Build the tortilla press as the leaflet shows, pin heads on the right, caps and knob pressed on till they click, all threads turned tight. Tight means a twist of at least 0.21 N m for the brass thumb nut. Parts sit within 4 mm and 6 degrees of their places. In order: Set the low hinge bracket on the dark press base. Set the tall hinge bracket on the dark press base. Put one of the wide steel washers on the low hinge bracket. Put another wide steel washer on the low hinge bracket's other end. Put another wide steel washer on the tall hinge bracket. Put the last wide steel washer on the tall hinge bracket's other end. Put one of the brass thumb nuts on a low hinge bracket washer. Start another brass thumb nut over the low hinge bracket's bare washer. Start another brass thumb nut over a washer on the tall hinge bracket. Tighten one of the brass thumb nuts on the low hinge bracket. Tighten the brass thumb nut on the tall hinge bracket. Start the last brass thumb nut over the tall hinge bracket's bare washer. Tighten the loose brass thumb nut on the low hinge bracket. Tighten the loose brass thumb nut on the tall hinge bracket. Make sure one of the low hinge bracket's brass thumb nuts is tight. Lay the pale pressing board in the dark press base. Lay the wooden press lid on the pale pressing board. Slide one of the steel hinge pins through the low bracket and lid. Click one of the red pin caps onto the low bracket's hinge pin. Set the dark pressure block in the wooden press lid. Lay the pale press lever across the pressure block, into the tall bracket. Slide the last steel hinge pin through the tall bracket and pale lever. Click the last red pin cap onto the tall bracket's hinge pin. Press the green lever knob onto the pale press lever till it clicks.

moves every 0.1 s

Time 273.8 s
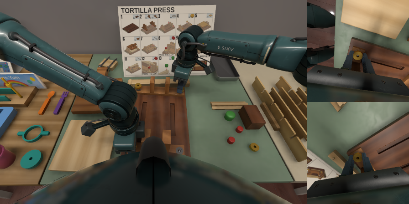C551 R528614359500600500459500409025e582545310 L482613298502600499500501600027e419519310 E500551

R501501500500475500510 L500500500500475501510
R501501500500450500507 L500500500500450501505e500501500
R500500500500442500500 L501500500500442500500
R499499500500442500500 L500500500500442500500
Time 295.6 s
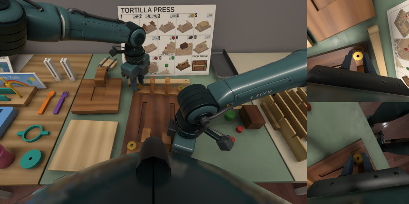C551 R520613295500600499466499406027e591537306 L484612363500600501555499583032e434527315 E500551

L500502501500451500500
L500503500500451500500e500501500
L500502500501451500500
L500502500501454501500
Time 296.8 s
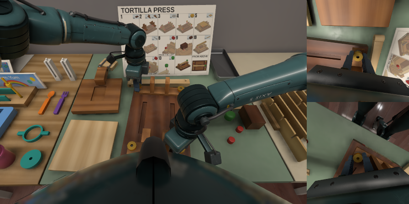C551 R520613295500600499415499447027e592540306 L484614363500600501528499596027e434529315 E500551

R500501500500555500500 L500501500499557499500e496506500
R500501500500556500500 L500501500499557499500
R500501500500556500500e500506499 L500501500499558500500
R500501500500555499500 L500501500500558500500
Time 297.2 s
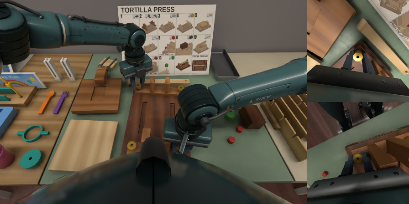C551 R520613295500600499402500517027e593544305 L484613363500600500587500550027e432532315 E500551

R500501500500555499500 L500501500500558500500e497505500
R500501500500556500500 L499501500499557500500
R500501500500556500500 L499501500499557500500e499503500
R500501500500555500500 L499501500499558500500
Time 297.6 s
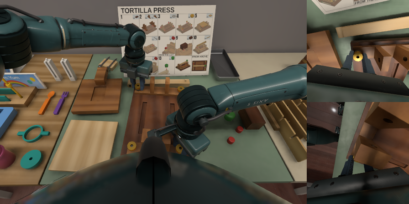C551 R519614295500600499457501590027e593548305 L484614363500600501589500454027e431534315 E500551

R500501500500555500500 L499501500499558500500
R500501500500555500500 L499501500499557500500e498504499
R500501500500555500500 L499501500500558500500
R500501500500555500500 L499501500500558500500e499502500
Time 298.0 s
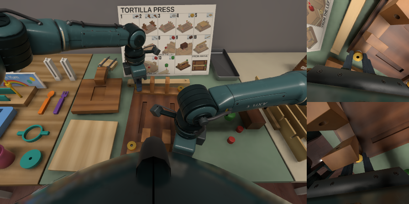C551 R519613295500600499529501596027e593553303 L484613363500600501531500405027e430536315 E500551

R500501500500555500500 L499501500499557500500
R500501500500555500500e501509497 L499501500499558500500
R500501500499555500500 L499501500499558500500
R500501500499555500500 L499501500500558500500e500502501
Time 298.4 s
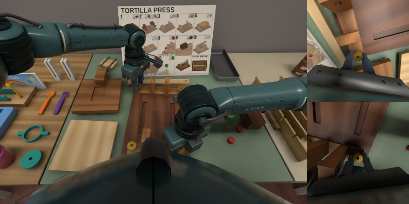C551 R519613295500600499595500532027e594557302 L484614363500600500437501422026e430538315 E500551

R500501500500555500500 L499501500500557500500
R500501500500555500500 L499501500500557500500
R500501500500555500500 L499501500499558500500e500502500
R500501500500555500500e500509497 L499501500499558500500
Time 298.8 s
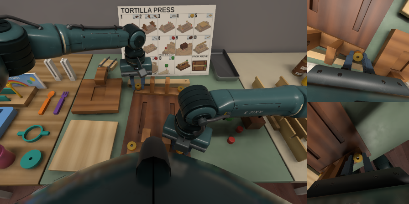C551 R519613295500600499587500450027e594563300 L484614363500600500400500500026e429539315 E500551

R500501500500555500500 L499501500500558500500
R500501500500551500500 L499501500500554500500
R500501500499531500500 L499501500500533500500
R500501500500510500500 L499501500500511500500
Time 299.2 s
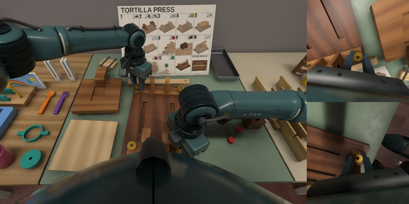C551 R519613295500600499544499410027e594566298 L484614363500600501419500558026e429540315 E500551

R500501500500502500500
hold
R500501500500495500510 L499501500499495500510
R500501500500474500505 L499500500500475500506e502495501
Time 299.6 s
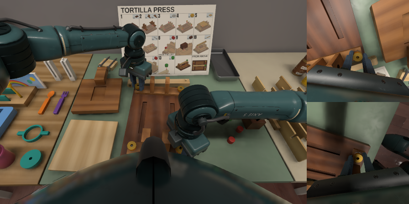C551 R520613295500600499546499411029e594566298 L484614363500600500418500557028e429540315 E500551

R500500500500453500500 L500500501500453501500
R500499500500444500500 L501499500500443501500
R500500500500442500500 L501500499501442500500e501498501
R500500500500441500500 L500500500501442500500
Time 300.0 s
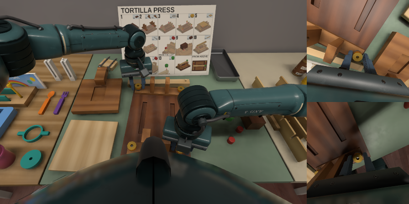C551 R520614295500600499596500470032e594562300 L484614363500600500402500481032e429539315 E500551

R500500500500441500500 L500499500501441500500e501495501
R500500500500442500500 L500500500500441500500
R500500500500442501500e499485504 L501500500500442500500e502496500
R500499500500442501500 L500500500500442500500
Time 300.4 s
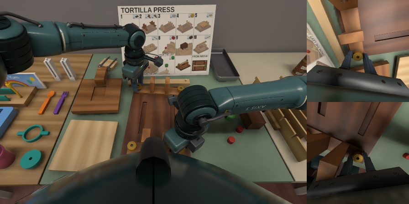C551 R520614295500600499576501565032e594556302 L484614363500600500464500407032e430537315 E500551

R500499500500442500500 L500499500501442501500
R500500500500441500500 L500500500501442501500e502496500
R500500500500441500500 L500500500500442500500
R500500500500442500500 L500500500500442500500e502496500
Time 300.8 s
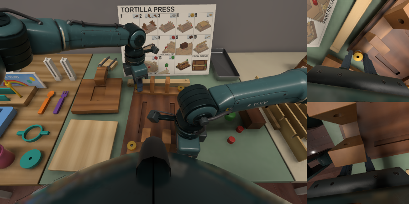C551 R520613295500600499496501600032e593551304 L484613363500600500550500414032e430536315 E500551

R500500500500442500500 L500500500501441500500
R500500500500442500500e499488502 L500499500501441500500e503494499
R500500500500442500500 L500500500500442500500
R500500500499441500500 L500500500500442500500e503494500
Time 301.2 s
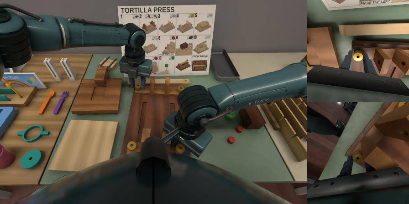C551 R520613295500600499420501560032e593547305 L484614363500600500599500486032e431534315 E500551

R500500500499441500500 L500501500500442500500
R500499500500442501500 L500499500501442500500
R500500500500442500500 L500500500501442500500e503493500
R500500500500442500500 L500500500501442500500
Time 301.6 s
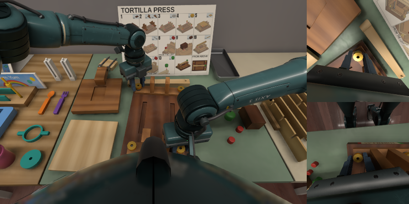C551 R520613295500600499403500474032e592543306 L484614363500600501573499568032e432531315 E500551

R500500500500442500500e497489502 L500500500500442500500
R500500500500442500500 L500500500500441500500
R500500500500450500468 L500500500501450500468
R500500500500491500500 L501500500500492500500
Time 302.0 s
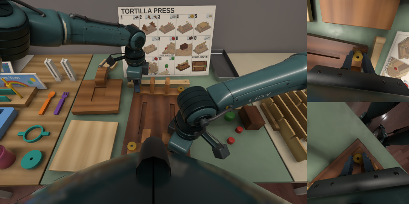C551 R520614295500600499446499416026e591539306 L484615363500600501508499600028e433530315 E500551

R500500500500535500500 L500499500499535500500e499501499
R500500500500555500500e501506499 L500499500500555500500
R500500500500559500500 L500499500500559500500
R500500500500559500500 L500499500499558500500
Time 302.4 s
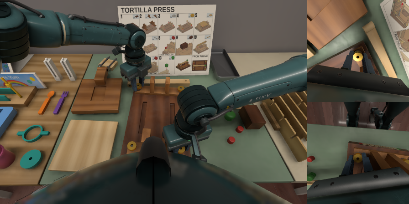C551 R520613295500600499402500482025e592541306 L484614363500600501578499562027e433531315 E500551

R500500500500559500500 L500499500499558500500e499506501
R500500500500558500500 L500500500499558500500
R500500500500558500500 L500500500499558500500
R500500500500559500500 L499500500499559500500e499503500
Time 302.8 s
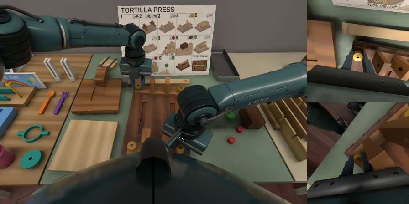C551 R519613295500600499424500565025e593546305 L484614363500600500598500478027e431534315 E500551

R500500500500559500500 L499500500499559500500
R501500500500558500500 L499500500500558500500
R501500500500558500500e502507498 L499500500500558500500e497503501
R501500500500559500500 L499500500499559500500
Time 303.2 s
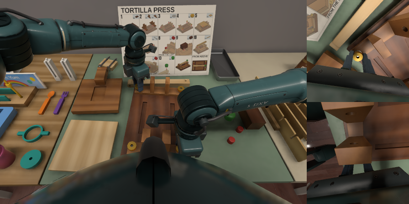C551 R519613295500600499504501600025e594550304 L484614363500600501544501410027e431536315 E500551

R501500500500559500500 L499500500499558500500
R501500500499558500500 L499500500499558500500e498503500
R501500500499558500500 L499500500499559500500
R501500500500558499500e501506498 L499500500500558500500e499501500
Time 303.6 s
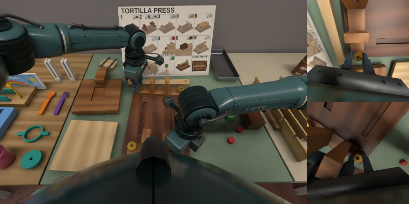C551 R519614295500600499580501559025e594556302 L484614363500600500457501410027e430538315 E500551

R501500500499559499500 L499500500500558500500
R500500499499559500500 L499500500499559500500
R500500499500558500500 L499500501499558500500e500502500
R500500499500558500500 L499500501500558500500
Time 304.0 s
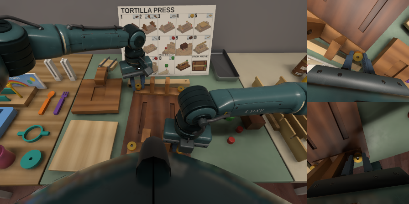C551 R520613295500600499597500474025e594560301 L484614363501600500403501477027e429539315 E500551

R500500499499558500500 L499500501500559500500
R500500500499558500500 L499500501500558500500e500499500
R500500500500554500500 L499500501500554500500
R500500500500534500500 L499500501500534500500
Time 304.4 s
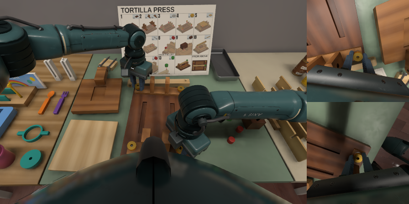C551 R520614295500600500547500412025e594566299 L484614363500600500417500555027e429539315 E500551

hold
hold
L499500501500500500500
hold
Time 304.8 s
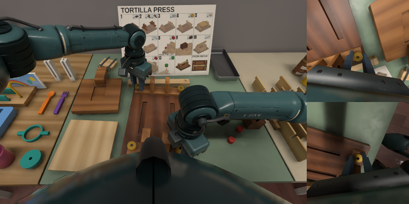C551 R520614295500600499543500410025e594567298 L484614363500600500420500559027e429540315 E500551

hold
R500500500500475500510 L499500501500475500510
R500500500500450500507e501486505 L499500501501450500505e501497500
R500499500500443500500 L500500500501441500500
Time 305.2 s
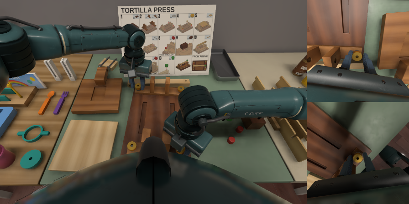C551 R520614295500600499580500441032e594564299 L483614363500600501401500515032e429540315 E500551

R500499500500442500500 L501499499500441500500
R500500500500442500500 L501500499500442500500e501495500
R500500500500442500500 L500500500500442501500
R500500500500441500500 L501499500500442501500
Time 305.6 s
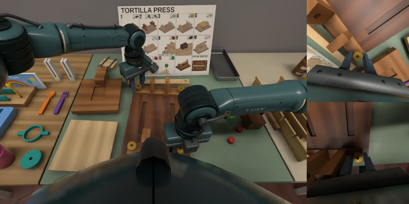C551 R520614295500600499597500525032e594559301 L484614363500600500427500432032e430538315 E500551

R500500500500441500500 L501500500501442500500e500498500
R500500500500442500500 L500500500501442500500
R499499500500442501500e499486504 L500500500500442500500e502495500
R500499500500442501500 L500500500500441500500
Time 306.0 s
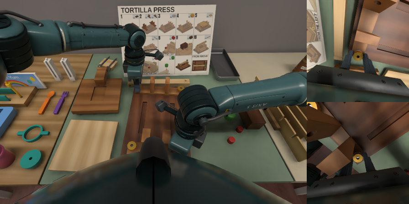C551 R520613295500600499541501591032e594553303 L484614363500600500507500400032e430537315 E500551

R500500500500442500500 L500499500501441501500
R500500499500442500500 L500500499500442500500e501496500
R500500500500441500500 L500500500500442500500
R500500500500441500500 L500500501501442500500e502494500
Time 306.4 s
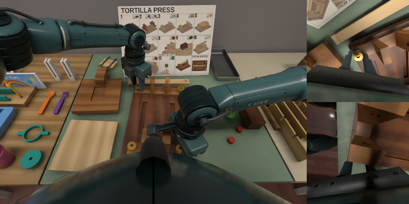C551 R520613295500600499464501593032e593549304 L484614363500600500576500435032e431535315 E500551

R500500500500442500500 L500500500501442500500
R500499500500442500500 L500500499500442500500
R500500500500442500500 L500500500500442500500e503495500
R500500500500442500500e497487503 L500500500500441500500
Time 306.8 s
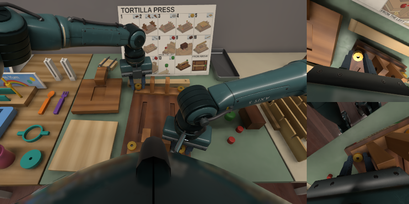C551 R520613295500600499402500520032e593545305 L484614363500600500596500529032e432533315 E500551

R500500500500442500500 L500499500501442500500
R500499500500442500500 L500500500501442500500e504494501
R500500500500441500500 L500500500500441500500
R500501500500441500500 L500499500500442500500
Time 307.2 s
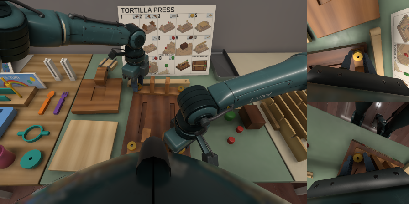C551 R520613295500600499424499435032e591540306 L484614363500600500537500593032e433531315 E500551

R500500500500450500468 L500500500500450500468e504494500
R500499500500492500500 L500500500500491500500
R500500500500536500500 L500500500500536500500
R500500500499555500500 L500500500500555500500e497504500
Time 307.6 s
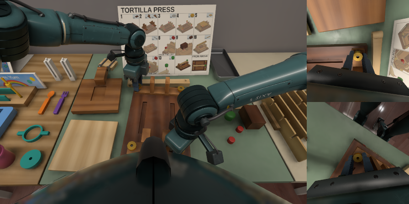C551 R520613295500600499419499441027e591540306 L484614363500600500544500590025e433530315 E500551

R500500500499558500500 L500500500500558500500
R500500500500558500500 L500500500499559500500
R500500500500559500500e502507499 L500500500499559500500e498505501
R500500500500559500500 L500500500499558500500
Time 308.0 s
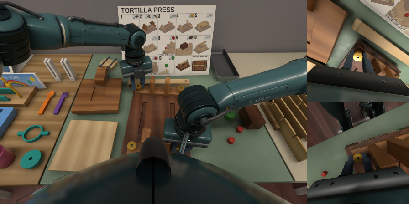C551 R520613295500600499401500516027e592544305 L484614363500600501595500533025e432533315 E500551

R500500500500558500500 L500500500499558500500
R500500500500558500500 L499500500499558500500e499503500
R500500500500559500500 L499500500499558500500
R500500500500559500500 L499500500499559500500
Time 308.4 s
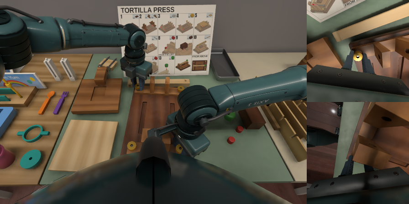C551 R519613295500600499461500592027e593548304 L484614363500600501578500438025e431535315 E500551

R500500500499558500500e501507498 L499500500499559500500e498504501
R500500500499558500500 L499500500499558500500
R500500500500559499500 L499500500499558500500
R500500500500559499500 L499500500499558500500e498503500
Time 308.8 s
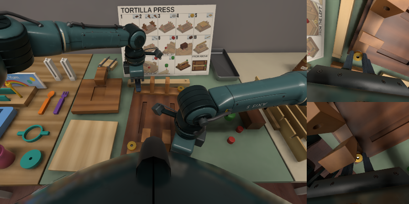C551 R519614295500600499537501593027e594553303 L484614363500600501511501401025e430537315 E500551

R500500500500558500500 L498500500499558500500
R500500500500558500500 L498500500499559500500e499501500
R500500500500559500500 L498500500499559500500
R500500500500559500500 L499500501499558500500
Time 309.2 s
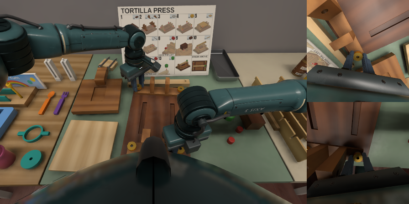C551 R519614295500600499598500518027e594558301 L484614362501600500422501438025e429539315 E500551

R500500500500558500500e501510497 L499500501499558501500e501502500
R500500500500558500500 L499500501500558500500
R500500500500558500500 L499500501500558500500e499502500
R500499500499559500500 L499500501500559500500
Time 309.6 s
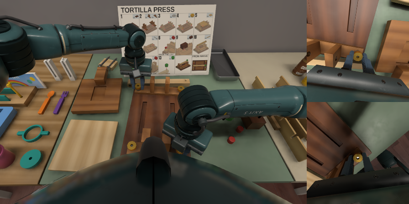C551 R520613295500600499575500434027e594563300 L484614362500600500402500522025e429539315 E500551

R500499500499555500500 L499500501500555500500e501500501
R500499500500533500500 L499500501500533500500
R500499500500511500500 L499500501500511500500
hold
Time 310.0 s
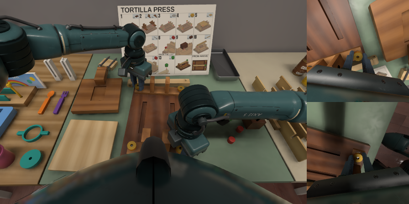C551 R519613295500600499543499410027e594566298 L484614362500600501420500560025e429539315 E500551

hold
R500499500500475500510 L499500501500475500510
R500499500500450500505e501486505 L499500501500450500507
R500499500500442500500 L499500501500441501500
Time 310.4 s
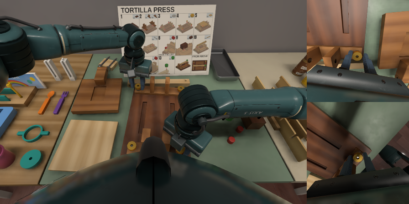C551 R519613295500600499580500440032e594564299 L483614363500600500401500516032e429540314 E500551

R500500500500442500500 L501500500500441500500e503497501
R500501500500442500500 L501500500501441500500
R500500500500441500500 L501499499501442500500e500496500
R500499500500441501500 L500500499500442500500
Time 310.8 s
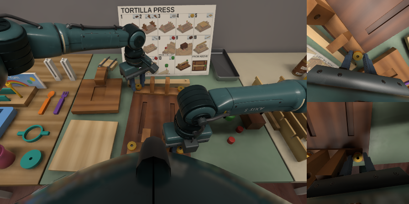C551 R520614295500600499599500514032e594559301 L484614363500600501419501441032e429538315 E500551

R500500500500442501500 L500500500500442500500e502497501
R500500500500442500500 L501500500500442500500
R500500500500442500500e499485505 L500499500500442500500e502495500
R500500500500442500500 L500500500500441501500
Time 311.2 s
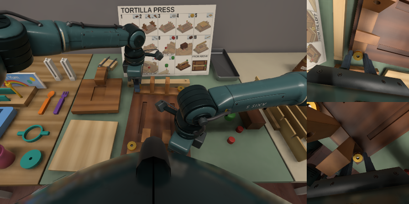C551 R520613295500600499541501591032e594553303 L484614363500600500507500400032e430537315 E500551

R500499500500442500500 L500500500501441501500
R500499500500442501500 L500500499501442500500e501497501
R500500500500441501500 L500500500500442500500
R500500500500441500500 L500500500500442500500e503494500
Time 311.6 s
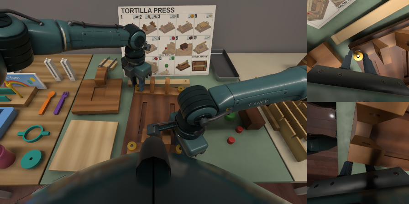C551 R520614295500600499454501589032e593549304 L484614363500600500582500443032e431536315 E500551

R500500500500442500500 L500500500501442500500
R500500500500442500500 L500499500501442500500
R500500499500442500500e498488502 L500500500500442500500e502496499
R500500500500442500500 L500500500500441500500
